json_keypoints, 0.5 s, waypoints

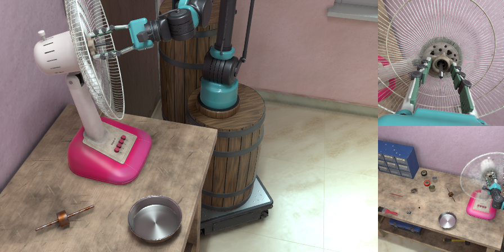R 479 -567 1300, -20 -96 -20, -61 -4 79, 49. Camera 1589 -673 1937, -71 25 -66, 33 94 1
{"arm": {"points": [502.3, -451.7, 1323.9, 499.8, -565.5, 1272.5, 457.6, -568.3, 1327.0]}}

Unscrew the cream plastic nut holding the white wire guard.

{"arm": {"points": [502.8, -451.5, 1324.6, 505.9, -565.0, 1265.1, 450.9, -568.1, 1336.4]}}
